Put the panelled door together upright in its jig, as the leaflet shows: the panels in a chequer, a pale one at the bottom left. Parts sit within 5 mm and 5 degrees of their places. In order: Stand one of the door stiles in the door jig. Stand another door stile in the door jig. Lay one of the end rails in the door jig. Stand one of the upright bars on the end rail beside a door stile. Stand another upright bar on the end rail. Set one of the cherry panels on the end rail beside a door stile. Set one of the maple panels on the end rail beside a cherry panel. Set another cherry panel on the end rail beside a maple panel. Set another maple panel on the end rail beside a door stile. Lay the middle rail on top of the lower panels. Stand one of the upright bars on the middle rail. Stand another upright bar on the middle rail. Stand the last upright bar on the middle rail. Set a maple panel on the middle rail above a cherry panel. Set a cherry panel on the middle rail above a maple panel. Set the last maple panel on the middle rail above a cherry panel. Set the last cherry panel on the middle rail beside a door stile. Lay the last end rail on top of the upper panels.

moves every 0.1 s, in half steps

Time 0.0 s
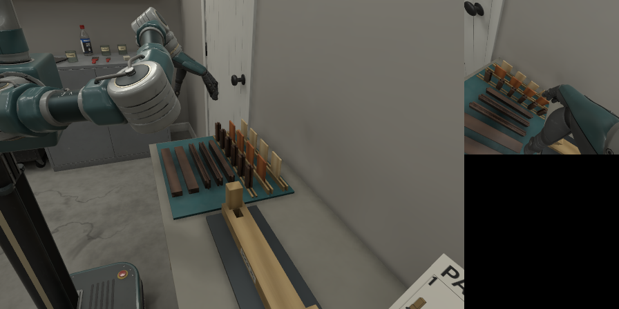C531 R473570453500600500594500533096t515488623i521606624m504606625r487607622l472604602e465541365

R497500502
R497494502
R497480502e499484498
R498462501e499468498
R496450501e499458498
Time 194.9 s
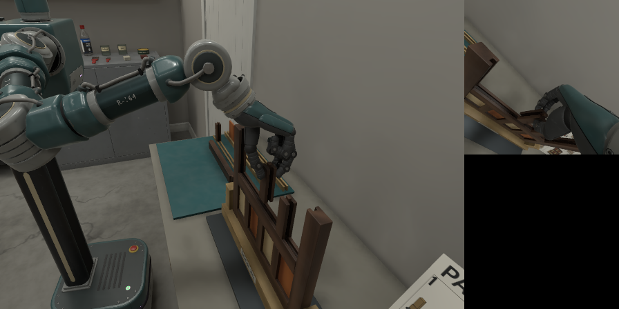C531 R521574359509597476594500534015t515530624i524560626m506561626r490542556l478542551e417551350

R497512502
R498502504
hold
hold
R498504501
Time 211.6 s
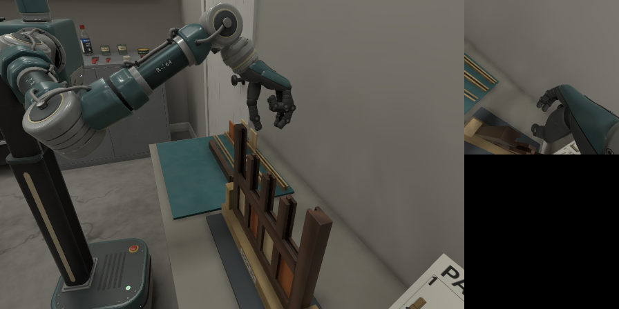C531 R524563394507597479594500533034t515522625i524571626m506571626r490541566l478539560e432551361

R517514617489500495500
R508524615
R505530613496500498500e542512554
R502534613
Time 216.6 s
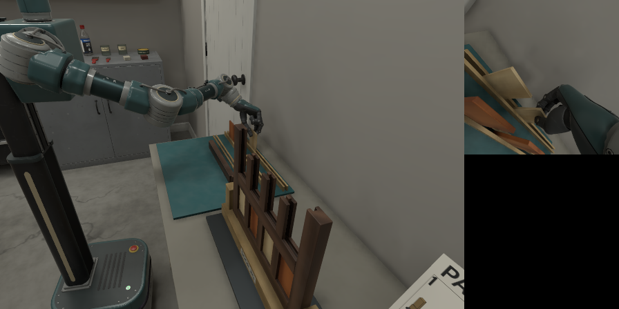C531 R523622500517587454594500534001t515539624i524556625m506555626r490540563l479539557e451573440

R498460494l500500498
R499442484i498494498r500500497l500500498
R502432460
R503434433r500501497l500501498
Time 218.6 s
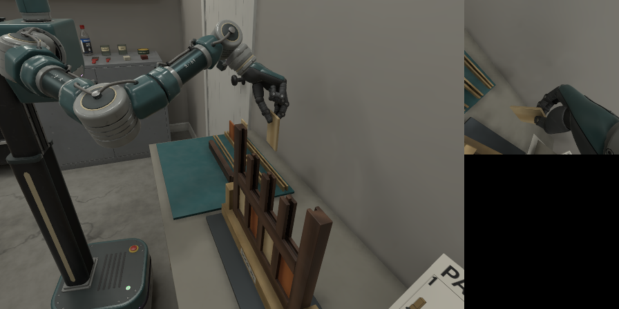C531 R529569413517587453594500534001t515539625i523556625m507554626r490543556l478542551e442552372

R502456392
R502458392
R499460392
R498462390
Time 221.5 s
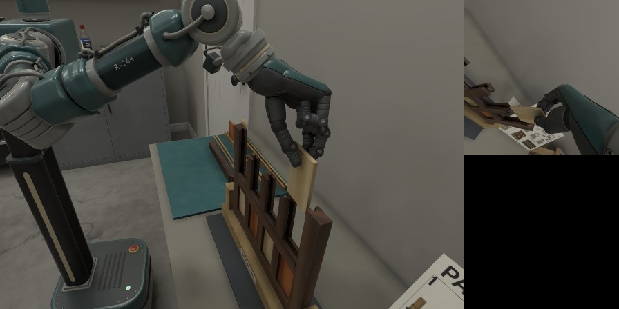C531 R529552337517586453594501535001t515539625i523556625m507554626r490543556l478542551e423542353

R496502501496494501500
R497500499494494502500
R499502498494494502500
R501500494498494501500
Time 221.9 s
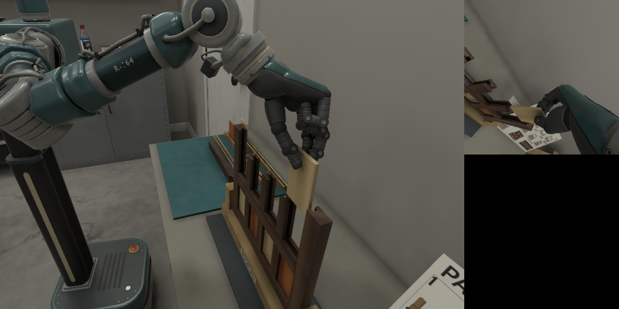C531 R529553337519584450592503539001t515539625i523556625m507554626r490543556l478542551e423542353

R500502490503496501500
R499500488504500502500
R499500491503500501500
hold
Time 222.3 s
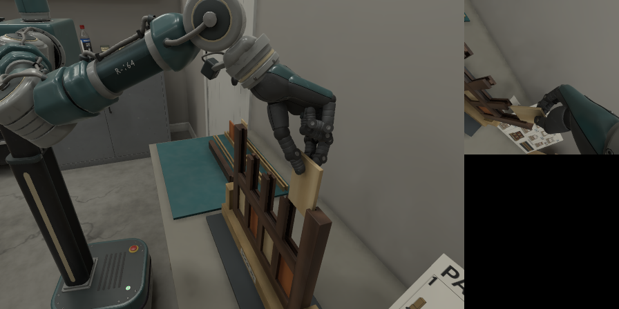C531 R530553334518586452591503540001t515539625i523556625m507554626r490543556l478542551e425542354

hold
R497498502500500500500
hold
hold
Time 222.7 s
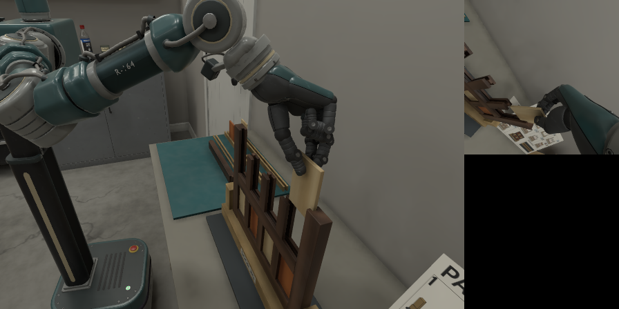C531 R530554334518586452591503540001t515539625i523556625m507554626r490543556l478542551e425542354

R498502504
R498506504i499494498m499491495
R497510502501502502500
R497510502
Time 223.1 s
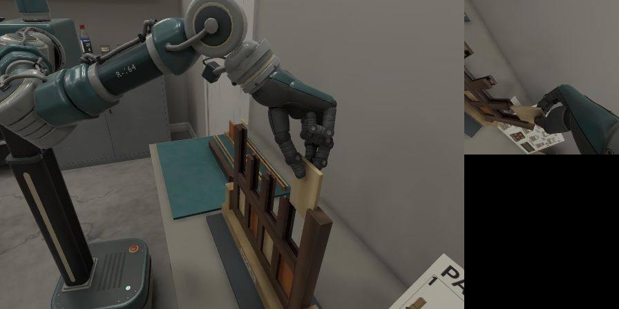C531 R530555334517586452592503540001t516539625i524556625m507554625r490543556l478542551e425542354

R497510502
R497506502
hold
R497498502
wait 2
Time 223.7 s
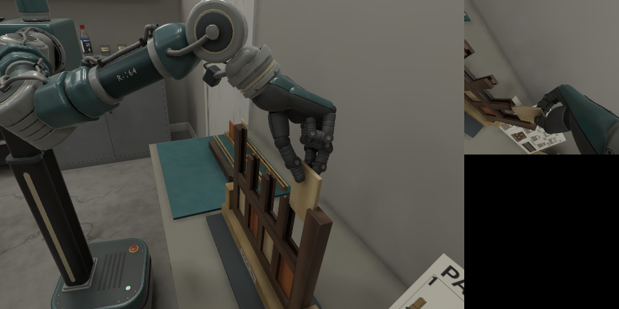C531 R530557334517586452592503540001t516539625i524556625m507554625r490543556l478542551e424543354

R497508502
R497520502498498501500
R497538502
R497550502
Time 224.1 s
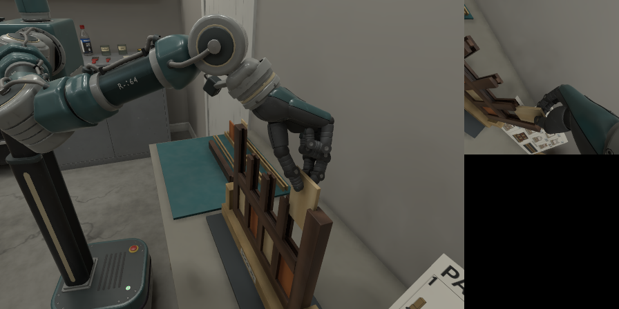C531 R530562334517586452591504541001t516539625i524556625m507554625r490543556l478542551e424544353

R497558502
R497558502500500500500
R497552502
R497544502e498506497
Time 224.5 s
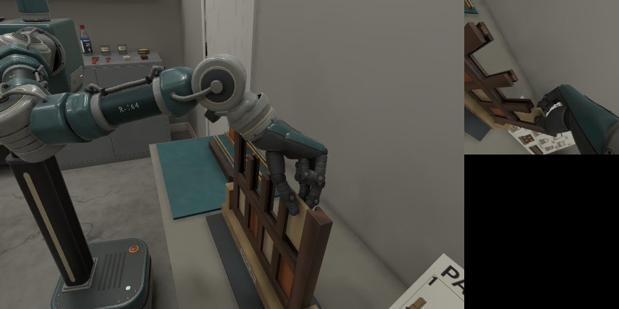C531 R530574334517586452591505541001t516539625i524556625m507554625r490543556l478542551e421547352

R497530502
R497518502500500500500
hold
hold
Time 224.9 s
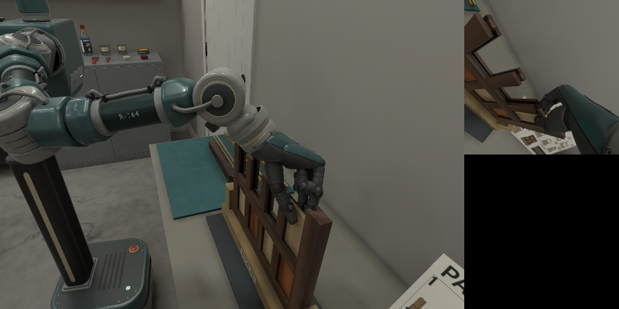C531 R530577334517586452591505541001t516539625i524556625m507554625r490543556l478542551e420548351

hold
R497500502t500507498i500497499m499495498
Rt500501500i500499500m500499500
Rt500499500i500501500m500501500
Rt500499500i500502500m500502500
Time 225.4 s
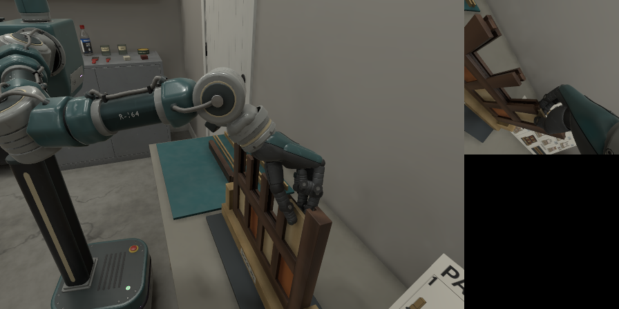C531 R530577334517586452591505541004t515537625i524556626m507555626r490543556l478542551e420548351

Rt500498500i500503500m500503500
Rt500498500i500503500m500503500
Rt500492499i500508500m500508500r500498503l501498502
Rt500493499i500506500r500499503l500499503
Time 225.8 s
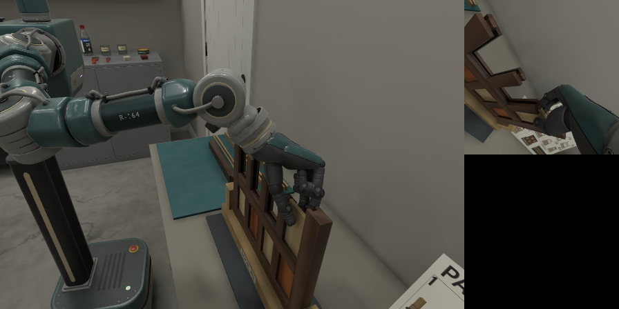C531 R530578334517586452591505541011t515534625i524561625m507559625r490543557l478541552e420548351

Rt500495499i500503500r500498507l501498505
Rl500499504
Rr500500504
Rm499500500r500500502l500500502
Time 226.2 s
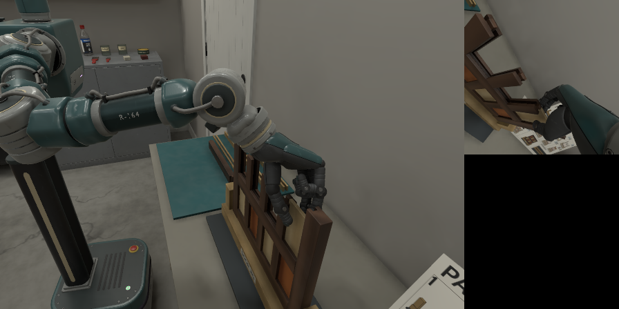C531 R530578334517586452591505541020t515529624i524564625m507564626r490541564l478540557e420548351

Rr500500502
Rl501500502
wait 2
R497484502r500499501
R496470505
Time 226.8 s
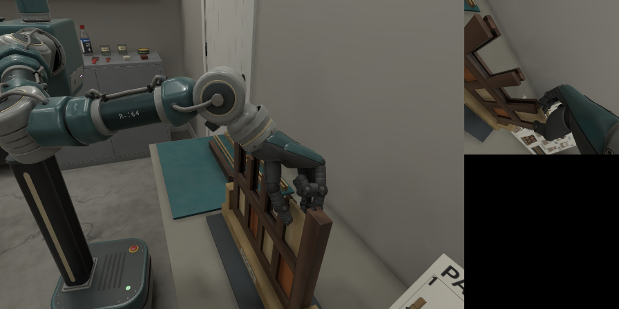C531 R530576334517586452591505541020t515529624i524564625m506564626r490540566l479540559e420547351

R495452521500500500500
R494446541501500502500
R494452572503500501500
R494468598503502501500
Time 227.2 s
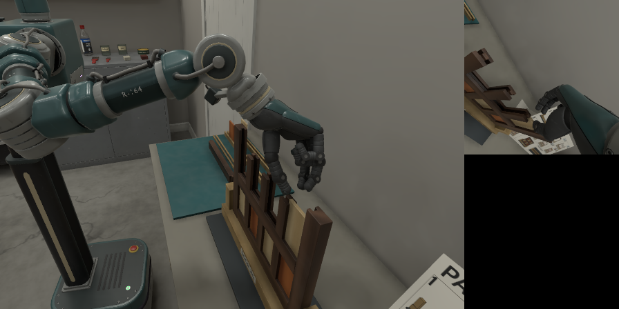C531 R529568341516587453591505540020t515529624i524564625m506564626r490540566l479540559e421546352

R494482615506502501500
R493486621506502501500
R490492620506502501500
R489496622506502501500
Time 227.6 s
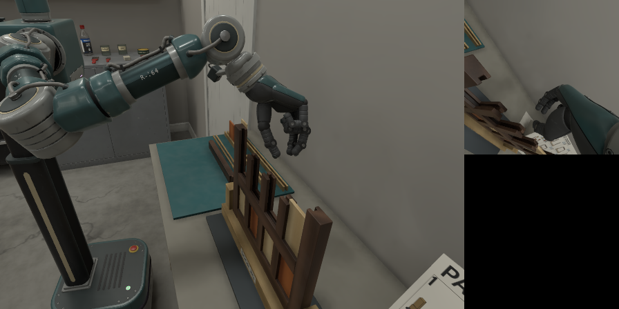C531 R528565367515588456592504539020t515529624i524564625m506564626r490540566l479540559e424547354

R489502622507500503500e526506521
R489506622507500503500e527504522
R486512621508502502500e530510526
R486516621507502500500
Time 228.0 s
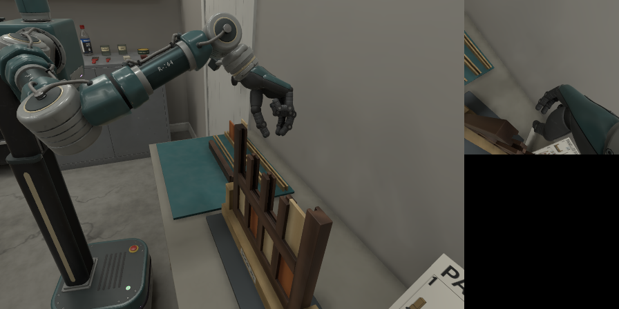C531 R525567392514591460592503538020t515529624i524564625m506564626r490540566l479540559e430548359

R485522619508502502500
R486526618507502503500
R485532617507502503500
R484534615506502501500
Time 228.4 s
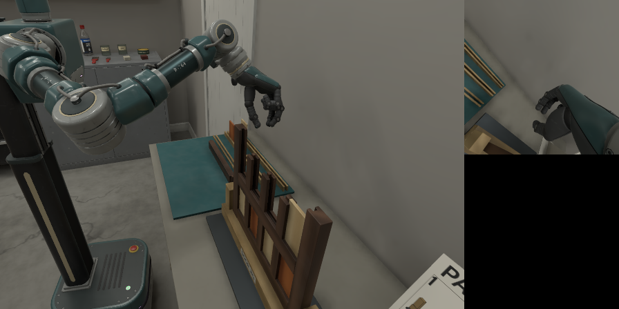C531 R523572412512592464593502538020t515529624i524564625m506564626r490540566l479540559e437553367

R483536613507502500500
R484538615507502500500e533524552
R483540613506502501500e534522557
R483542613506502501500e533526562
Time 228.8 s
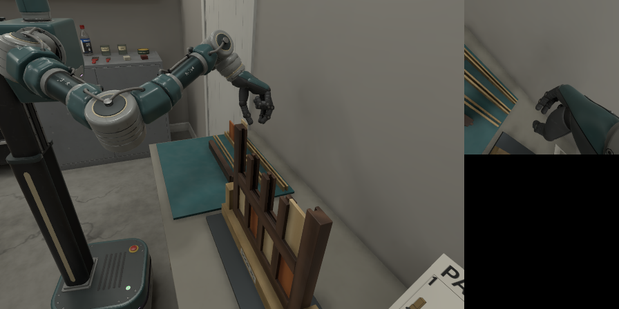C531 R519581438511594468593501536020t515529624i524564625m506564626r490540566l479540559e444557377

R483544613506502501500e531530566
R482544612506500501500e527528568
R482546612506500501500e524528571
R481548610506502501500e521528573
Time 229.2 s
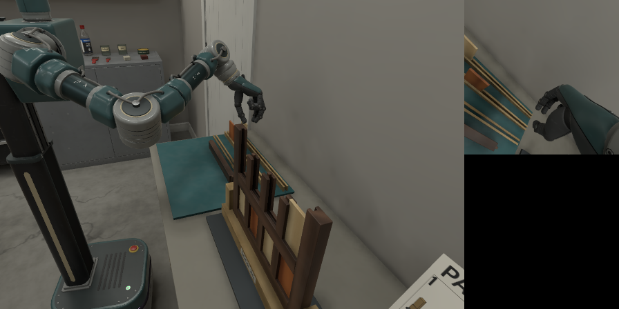C531 R516589457510595472593501536020t515529624i524564625m506564626r490540566l479540559e450563391

R482552609504502499500
R482550609504500499500
R481552607504500499500
R482552604
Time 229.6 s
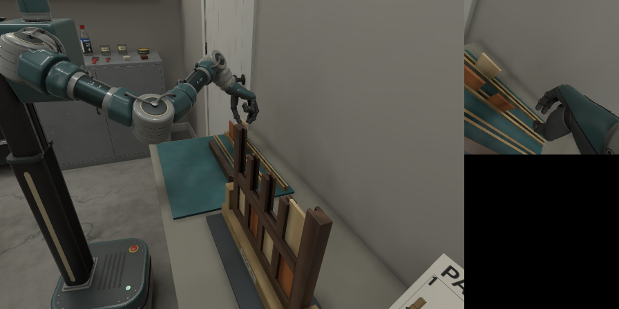C531 R513599479509596475594500535020t515529624i524564625m506564626r490540566l479540559e453569407

R484556591503502501500
R488556571
R491548540e495516528
R493538514502500499500
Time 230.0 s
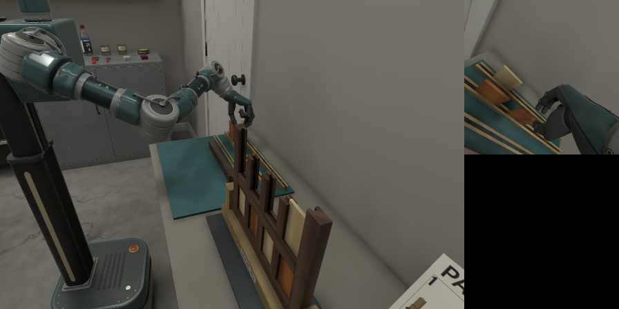C531 R510610494508597476594500534020t515529624i524564625m506564626r490540566l479540559e452574419

R496520501
hold
hold
hold
R498508501
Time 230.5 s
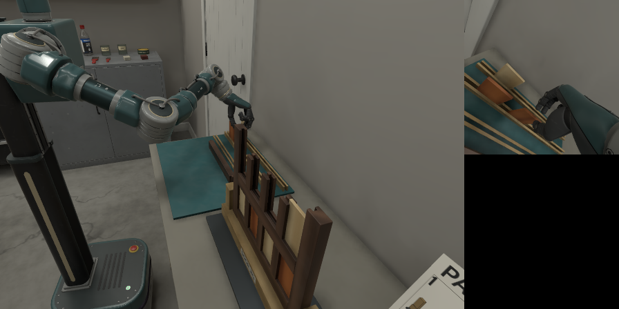C531 R510613493509597476594500534020t515529624i524564625m506564626r490540566l479540559e452575419

R498518501
R497530499
R498534501
R496534501
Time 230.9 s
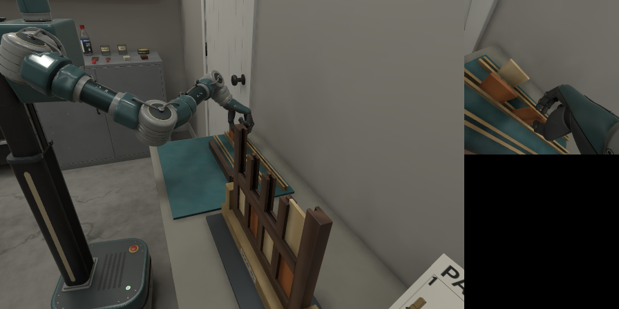C531 R510619493509597476594500534020t515529624i524564625m506564626r490540566l479540559e451577419

R497524502
R498512501
R498504501
hold
hold
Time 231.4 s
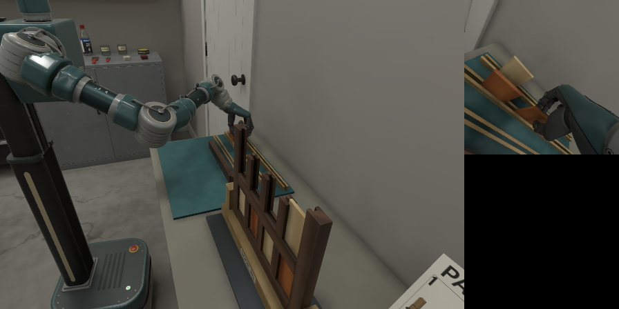C531 R510622493509597476594500534020t515529624i524564625m506564626r490540566l479540559e450578419

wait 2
Rt500502500i500497500m500497500
Rt500504500i500495500m500494500
Rt500504500i500495500
Rt500504501i500494500m500494500
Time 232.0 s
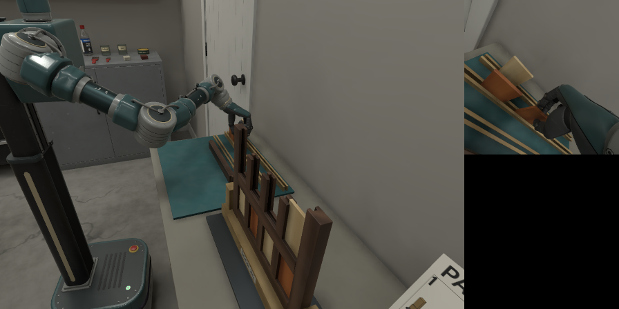C531 R510622493509597476594500534012t515532624i524560626m506559626r490540566l479540559e450578419

Rt500504500i500494500m500494500
Rt500504500i500494500m500494500
Rt500506500i500494500m500494500
Rt500502499i499498499m500499499
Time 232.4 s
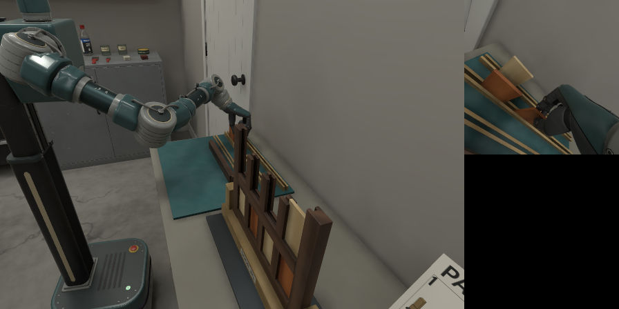C531 R510621493509597476594500534003t515535625i524553626m506553627r490540566l479540559e450578419

Rt500507497i499497498m500497497r500501498l500500499
Rt501512495i498495497m500495496r500500497l500500497
R498498501t501514495r500500497
R498486501i499494498r500500497l501501498
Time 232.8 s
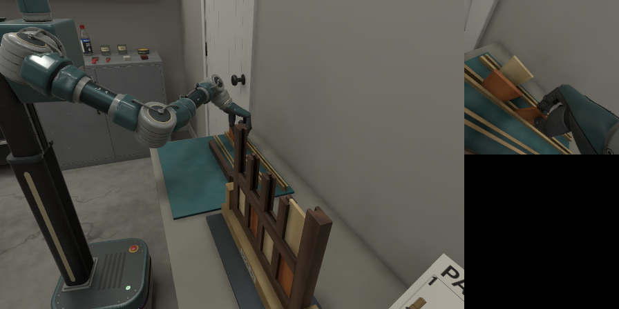C531 R510622493509597476594500534002t515537624i523553625m507553625r490540564l478540557e450578419

R497470499t501512496r500500497l501501498
R499446488r500500497l501501498
R502432472m499494497r500500497l500500498
R508424444e512464450
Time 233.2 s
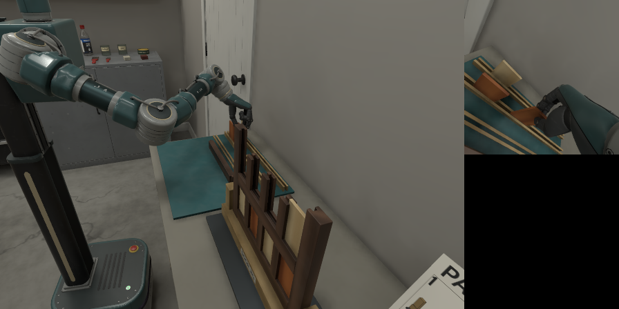C531 R511613491509597477594500534001t515537624i524553625m507553625r490540560l479541554e451575417

R511428420r500501497l500500498
R512428404
R513430402
R513428402r500501498l500501498
